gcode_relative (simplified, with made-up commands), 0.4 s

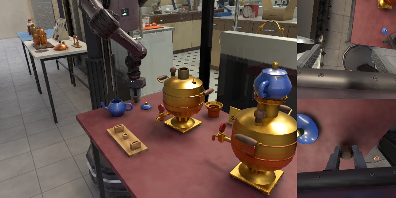R 244 -141 23, 0 1 -100, -99 -16 0, 25. L 342 261 462, 33 -28 -90, -42 -90 13, 110. Base. Camera 932 -1118 540, -48 78 -40, 86 51 -4

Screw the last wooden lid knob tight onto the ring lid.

T1 G91 G1 X14.4 Y2.6 Z45.7 A0.0 B0.0 C3.5 S0.4
